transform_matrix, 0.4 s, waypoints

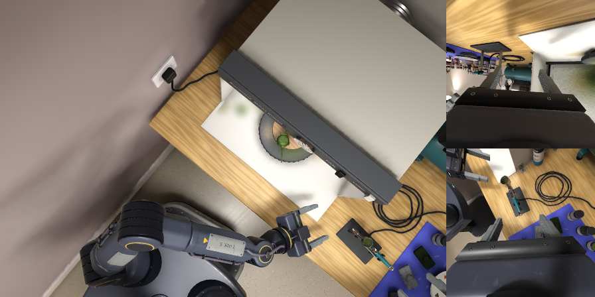R 429 -538 175, 24 53 -81, 81 -57 -13, 80. L 449 -268 83, 64 -58 -51, 67 74 0, 80. Camera 423 17 1190, 7 4 -100, 49 -87 0
right matrix: 0.533 0.812 0.240 0.429 0.626 -0.569 0.534 -0.538 0.569 -0.134 -0.811 0.175; gripper: 0.080
left matrix: -0.376 0.675 0.636 0.449 0.341 0.738 -0.582 -0.268 -0.862 -0.002 -0.507 0.083; gripper: 0.080

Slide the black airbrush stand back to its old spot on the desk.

right matrix: 0.536 0.809 0.242 0.427 0.624 -0.572 0.532 -0.539 0.569 -0.134 -0.811 0.177
left matrix: -0.376 0.676 0.634 0.449 0.341 0.737 -0.583 -0.264 -0.862 -0.003 -0.507 0.083
